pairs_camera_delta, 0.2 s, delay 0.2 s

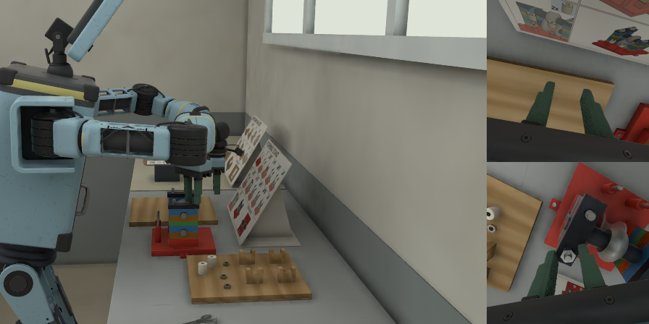R -149 109 1741, -2 98 20, -73 -15 66, 28. L -95 98 2093, -2 98 22, 14 22 -97, 35. Base. Camera 648, 3 -98 -22

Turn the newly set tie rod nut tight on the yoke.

R: position x=+0 y=+0 z=+0 rotation rx=+0.2 ry=-13.0 rz=-2.6 grip=-21 | L: position x=+0 y=+0 z=+0 | base forward=+0 left=+0 turn_left=+0.0
